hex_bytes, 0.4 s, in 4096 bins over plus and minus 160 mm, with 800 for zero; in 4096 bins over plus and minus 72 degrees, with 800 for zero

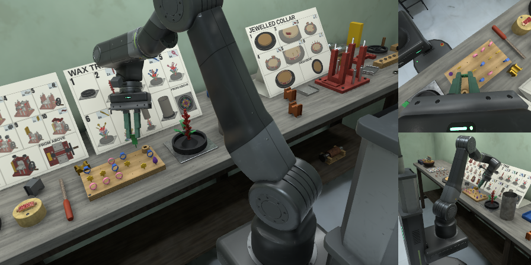R -244 464 736, -3 86 -52, -100 0 6, 15. Base. Camera 584, -6 54 84, 99 10 0

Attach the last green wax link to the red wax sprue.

88571165A684784AB4FFF800800800
